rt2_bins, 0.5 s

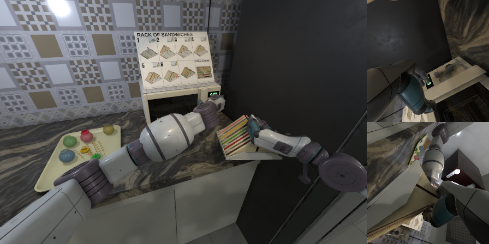R 682 -275 243, 100 3 9, -4 99 13, 0, tips 22 48 152, 25 69 154, 9 56 78. L 957 -144 209, 95 31 -9, -31 95 0, 56, tips 22 -20 153, 30 -96 155, 6 -96 154. Base. Head -1 32. Camera 225 -2 527, 85 -2 -53, -2 -100 0

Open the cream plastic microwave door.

0 128 128 128 128 128 128 255 128 128 128 128 128 128 128 128 128 156 136 126 128 128 128 135 128 128 128 128 128 128 128 128 128 128 128 128 128 128
